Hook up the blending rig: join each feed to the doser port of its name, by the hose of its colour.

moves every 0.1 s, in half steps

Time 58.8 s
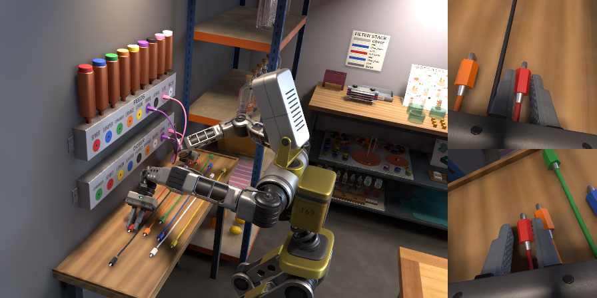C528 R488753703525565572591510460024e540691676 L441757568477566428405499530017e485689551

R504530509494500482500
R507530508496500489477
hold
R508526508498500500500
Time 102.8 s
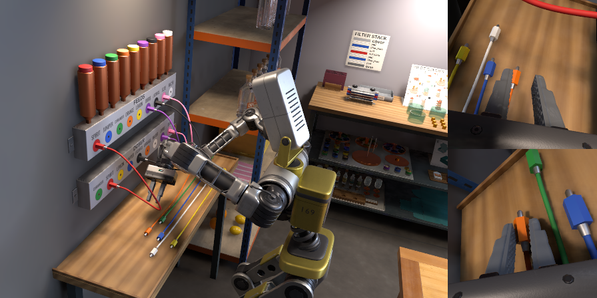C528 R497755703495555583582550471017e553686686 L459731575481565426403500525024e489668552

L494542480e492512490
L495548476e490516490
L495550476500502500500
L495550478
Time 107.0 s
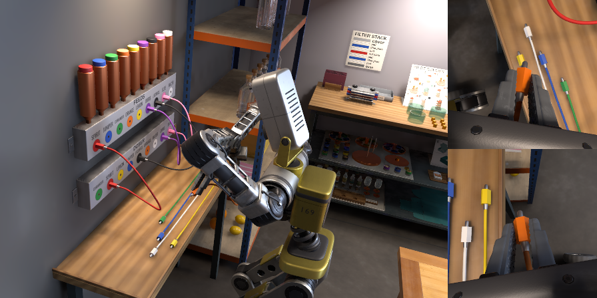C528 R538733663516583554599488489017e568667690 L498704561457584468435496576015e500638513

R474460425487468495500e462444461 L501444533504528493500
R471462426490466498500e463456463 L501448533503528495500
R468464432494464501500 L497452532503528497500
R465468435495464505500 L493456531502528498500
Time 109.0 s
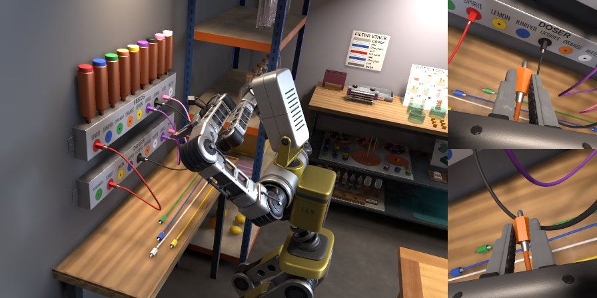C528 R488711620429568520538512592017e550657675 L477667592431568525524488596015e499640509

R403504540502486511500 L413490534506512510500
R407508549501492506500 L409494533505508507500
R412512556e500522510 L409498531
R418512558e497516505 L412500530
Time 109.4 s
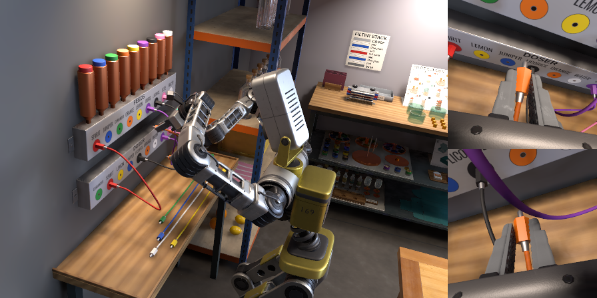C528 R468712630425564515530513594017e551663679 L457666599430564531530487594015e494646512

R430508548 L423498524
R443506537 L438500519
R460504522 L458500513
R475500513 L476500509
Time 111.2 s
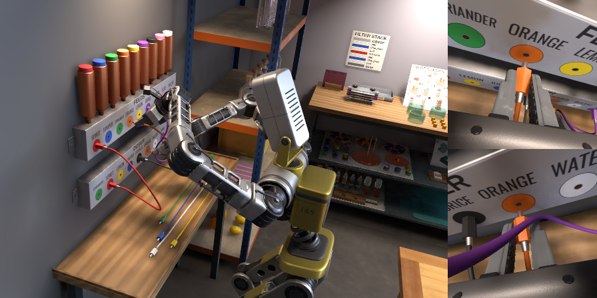C528 R451713639425564515530513595017e547666677 L440666605431565532531487594015e490649519

R480498506 L480500506
R482498506 L480500506
R485500505 L483500504
R485500505 L487500505500500500500
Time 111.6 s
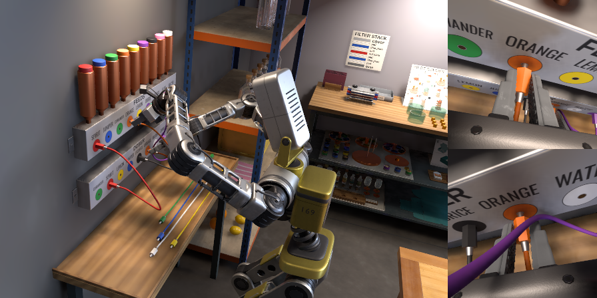C528 R448713640425565514530513595017e545667676 L437666606432566532531487594015e490650521

L487500503
hold
hold
L483502504506500499500
L474504507513500497500
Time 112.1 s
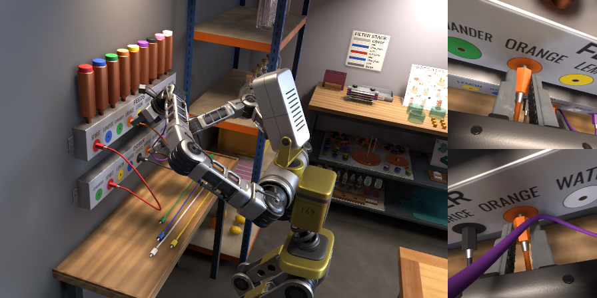C528 R448713640425565515530513594017e545667676 L436666606432566532531486594015e490651522

L470506506522500495500e493512484
L470506506530498494500
L472506504532498495500
R489500504502498500500 L474506505532498493500
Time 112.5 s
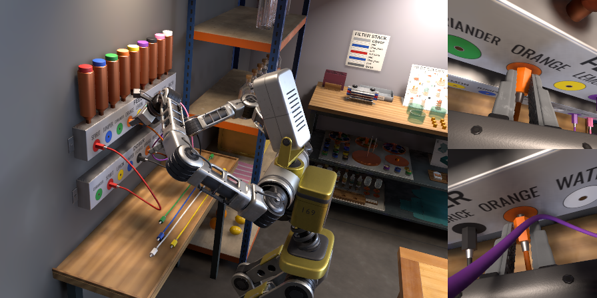C528 R448713640425565515530513594017e545667676 L435666606436563544530467590015e488654517

R482500506511498498500 L481506504524498495500
R473502510519500498500 L487504503513498499500
R471502512505500503500 L491504504
R470502514486500509500 L493504503
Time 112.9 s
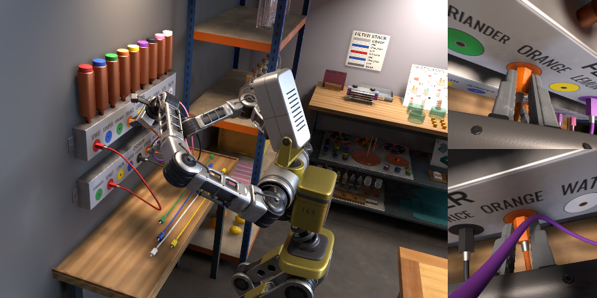C528 R446713641427566518530507595017e543666674 L435666607438560550528457586015e487656514

R475502513473500512500 L493504503502500500500
R479502512473502512500
R484502509492500507500e503502505 L495502503
R491500504516500500500 L498502502
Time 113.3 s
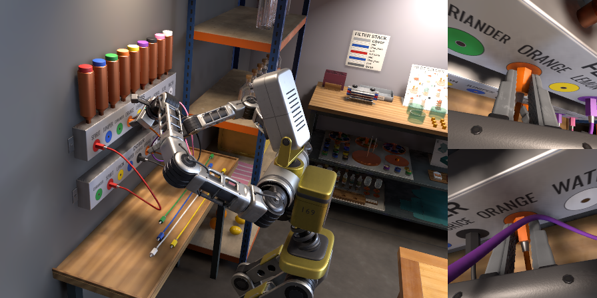C528 R446713641424564508529522593017e546669678 L435666607437560550528457586015e487656513

R498500502519502498500 L500500500
R500500498 L502500500
R502498498 L502498500
R502498498502500500500
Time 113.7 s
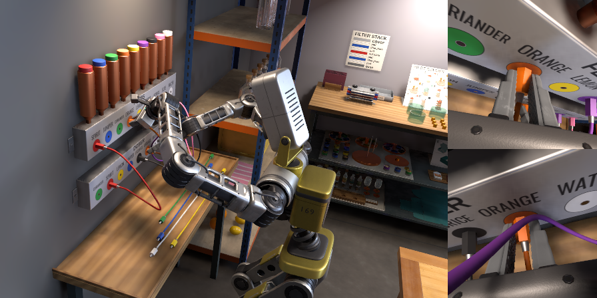C528 R446713641425564514530514594017e545667676 L435666607437560550528457586015e487656513

hold
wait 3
L506498501
hold
hold
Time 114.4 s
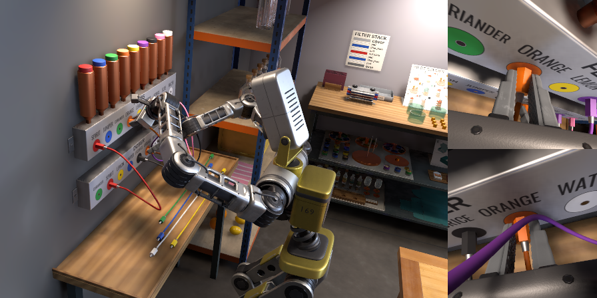C528 R446713641425564514530514595017e545667676 L435666607437559550528457586015e487656513

R502498498500500500510 L506498501500500500510
R502498498500500500507 L506498501500502500509
L504498499
hold
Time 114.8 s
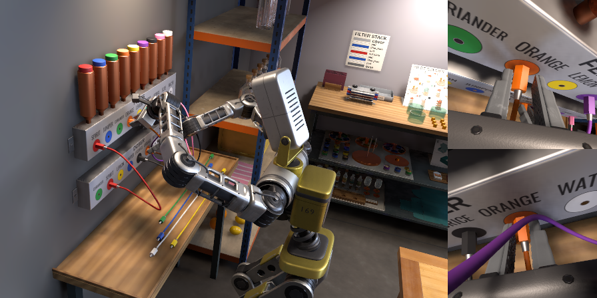C528 R446713641425564514530514594017e545667676 L436665607437559551528457586024e487655513

hold
hold
R502496500 L503498497
R506492501 L508492493
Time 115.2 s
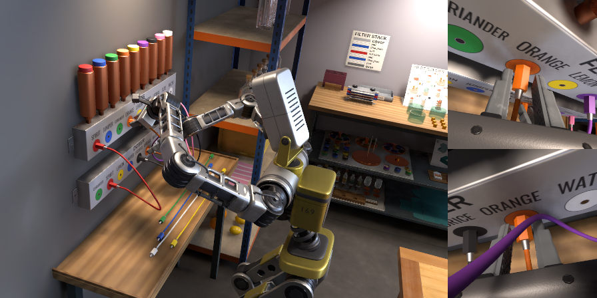C528 R446712641425564514530514595024e545666676 L436665606438560551528457586024e487656512

R513480499502500500500 L519482486500498500500
R520466494 L534476477
R534460483504504499500 L554476471498494498500
R554460469509508496500 L573484467495488495500
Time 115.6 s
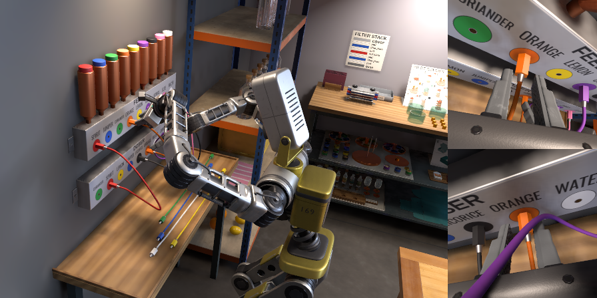C528 R451706639425564516531512594024e547663676 L443661602437560549526457586024e489653508

R572458463511506496500 L581494467493484492500e524468483
R585454469509504498500 L576500470493484492500e525468487
R589448479504504499500 L566504471493484492500
R586442482500504498500e544454504 L557508472493484492500
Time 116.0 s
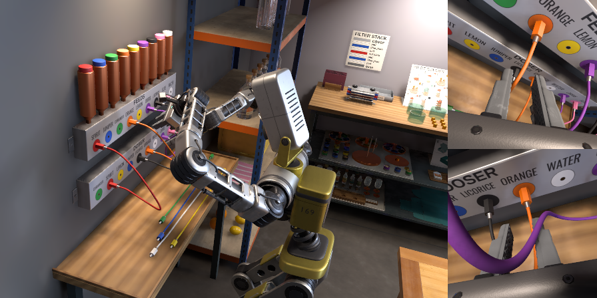C528 R468696632427564523534506594024e553654676 L459660595435565539514460591024e494647505

R585440484501508496500 L553512473493484492500
R585438484503510497500 L551514472495484495500
R589448485503516497500 L552520470495484495500
R595460486503524497500 L553526465493482492500
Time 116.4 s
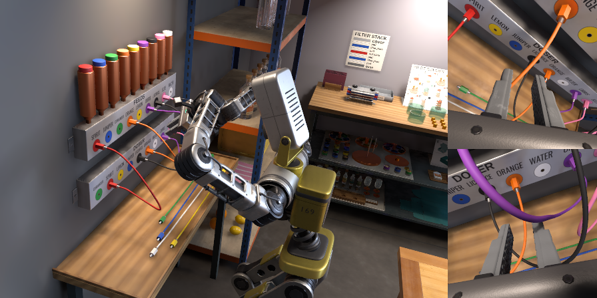C528 R487684629430565529541504591024e562645675 L471664589433569528501463593024e497643504

R594478490505530495500e523454468 L553530465493480492500
R587498497505534495500e516458465 L549532466495480493500
R579514505503536495500e506468464 L542534468497482495500
R569524511504538493500 L535534473497482495500
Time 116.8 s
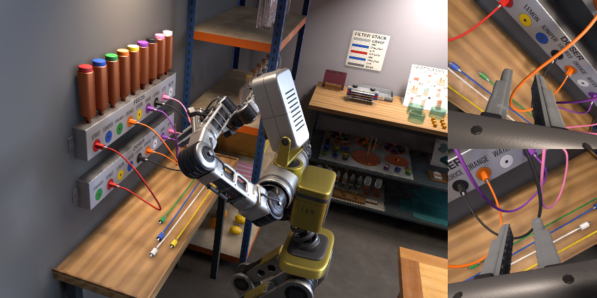C528 R506682628441566547562500579024e565636668 L481670581433573516486466593024e499641504

R560530517504538493500e499474465 L530536476497482495500e509488504
R553538522504538493500e506470462 L525536479497484497500
R550542525504538493500e501478467 L523536480496484499500
R545546528504538493500 L520540484496484499500
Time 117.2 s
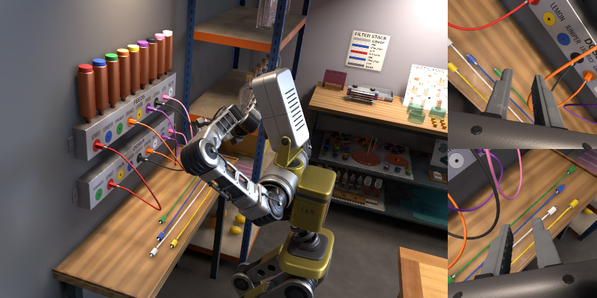C528 R518690632460566563581494558024e566631661 L487678576433574506473469591024e500639505

R540550531504538493500e486494479 L518542485498484500500
R538552533504536493500e492488472 L515546487498484500500e502494517
R536552532503536495500e486496479 L515548487498484502500e512482521
R533554534503536495500e475508492 L514548491497484503500e514480530
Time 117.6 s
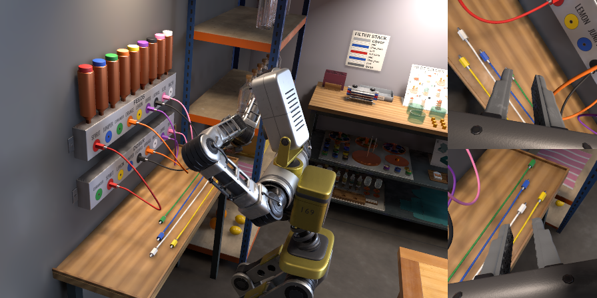C528 R526701639482566573594489534024e563630656 L491688573433574497463470588024e501637509

R533556538501538494500e469518501 L512552492497482505500e506488540
R532558540501538496500 L512558492497482505500e497494551
R532562542501536496500 L512562492494482507500e495500560
R531564546500536498500 L510566494494480509500e495504571
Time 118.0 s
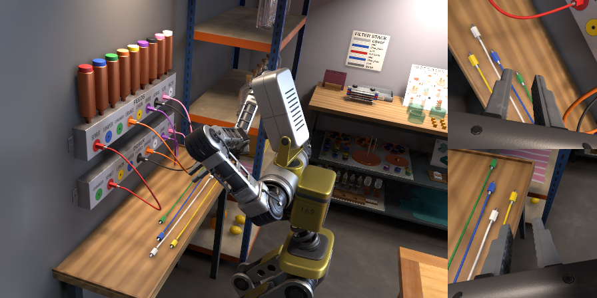C528 R534714648505565576599485506024e556634658 L493700571430570485453471583024e501636519

R531566554500536502500e480546543 L508572493495480511500
R530570560499536504500 L508578492495480513500
R528572568498534508500 L508582492497480516500
R523570573499530514500e516554567 L504584491499478516500
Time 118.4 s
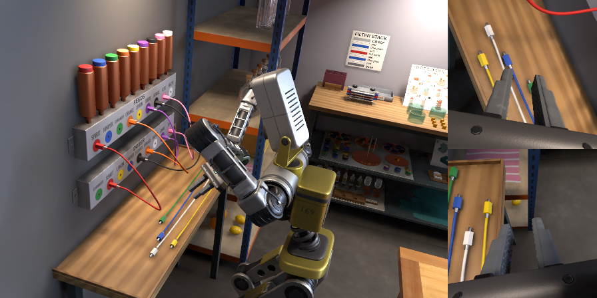C528 R540729661523566572597488480024e554644668 L495717570427562472444468576024e500640539

R518566578502524519500e536572590 L500584490499478516500
R512560585503518523500e559588597 L496584491499478516500
R503554591504512529500e580588591 L487578493500478516500
R490544594507506534500e591584577 L478570497503476515500
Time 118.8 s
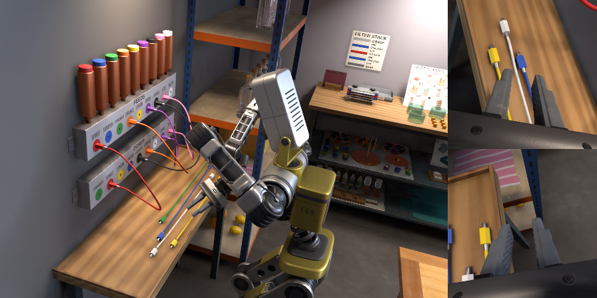C528 R543742679522569569594505465024e565662687 L494735568425552459436461566024e500652557

R477532593513502536500e588580558 L467558503506472511500e480564526
R465522593517500534500e577574541 L457546509508470508500
R450512587519498533500e556564527 L449534517509468504500
R437504582520496531500e533552516 L443524526512468501500
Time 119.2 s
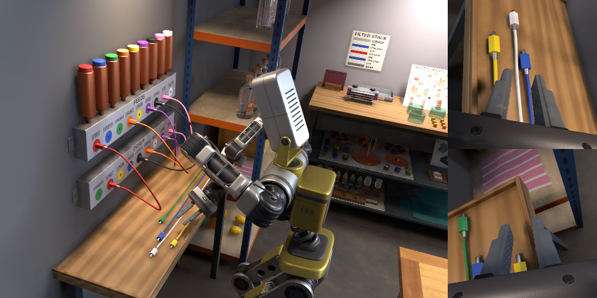C528 R536748698507565576589531466024e581678697 L485745570433550445426453548024e496664560

R426498576519496527500e507544506 L443518535513468499500
R417496568515498524500e489532502 L449514546513472499500
R421498550511498517500e478524499 L465510556510482500500
R436502531 L484508562506492499500
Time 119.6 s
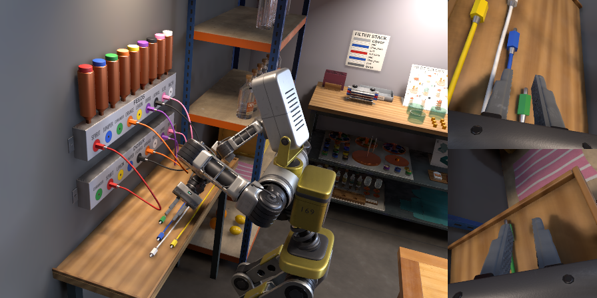C528 R521749713496556583582549470024e580685698 L474748579445555437418450528024e494669562

R454504514 L496506554
R470504506500498502500 L502502537
R483502502 L502500521
L500500508
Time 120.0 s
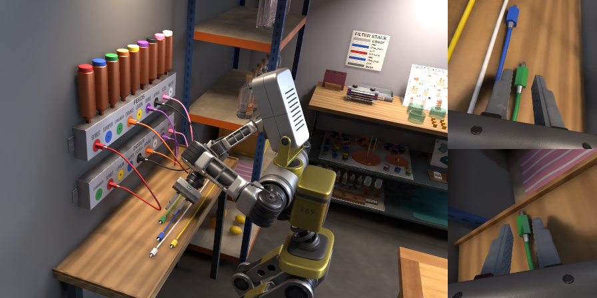C528 R514750716495556583582550471024e576686697 L474749588446556437417450527024e496673567

hold
hold
hold
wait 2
L496502499
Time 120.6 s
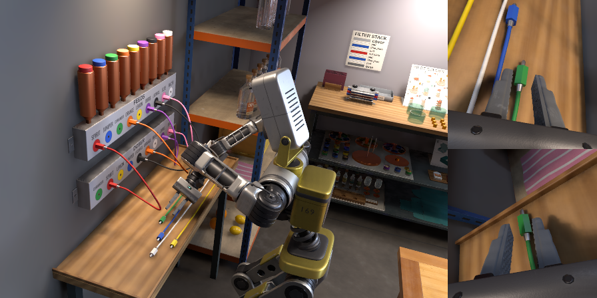C528 R514750715495556583582550472024e576686696 L474749588446556437418450527024e497673567

hold
hold
hold
R500502502498500498500 L498500500498500498500
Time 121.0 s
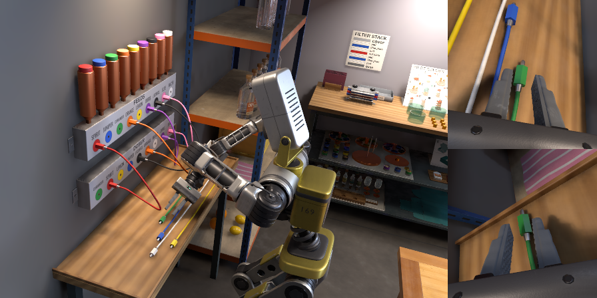C528 R514750715495556583582550472024e576686696 L474750588446556437418451527024e496674567

R499502506497498493500 L495502497497500493500
R495506511495498485500 L492506492497500485500
R497508516493498478500 L488510489495500478500
R494512519490496473500 L482514488492500472500
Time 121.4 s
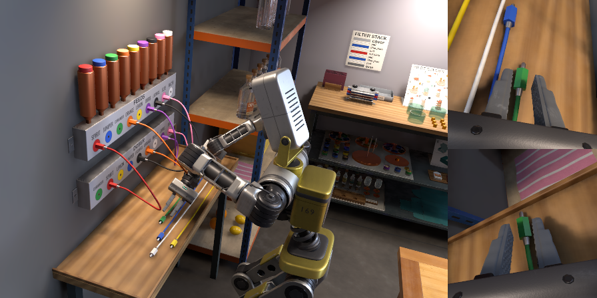C528 R513751718501560580588538471024e574686696 L471751586453560435412462529024e494675564

R493514523488496469500 L481516486489500467500
R494516519489498467500 L482516488489500465500
R495518511489498467500 L487518493489500467500
R495518505490498469500 L492518498490500471500
